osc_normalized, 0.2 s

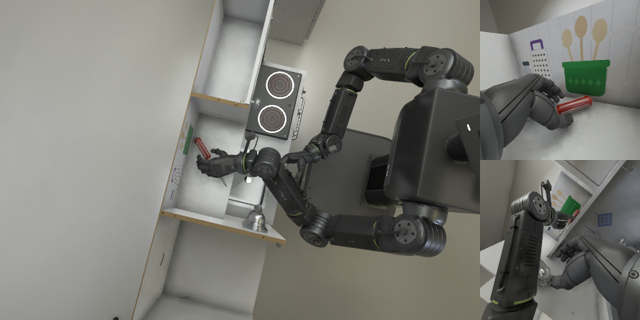R 379 127 152, 16 97 20, 98 -18 10, 39, tips 13 14 105, 18 65 105, 4 65 105, -11 65 102, -24 67 92. L 640 119 199, 64 -27 -72, -67 -66 -35, 35, tips 13 -15 104, 18 -63 105, 4 -63 105, -10 -63 102, -23 -65 92. Camera 516 221 1211, 2 -11 -99, -97 -23 1

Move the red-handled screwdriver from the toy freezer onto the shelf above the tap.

[0.000, 0.000, 0.000, 0.000, 0.000, 0.000, 0.04, 0.000, 0.000, 0.000, 0.000, 0.000, 0.000, 0.000, 0.000, 0.000, 0.000, 0.000, 0.000, 0.000, 0.000, 0.000, 0.000, 0.000, 0.000, 0.000, 0.000, 0.000, 0.08, -0.007, 0.006, 0.000, 0.000, 0.000, 0.000, 0.000, 0.000, 0.000, 0.000, 0.000, 0.000, 0.000, 0.000, 0.000]
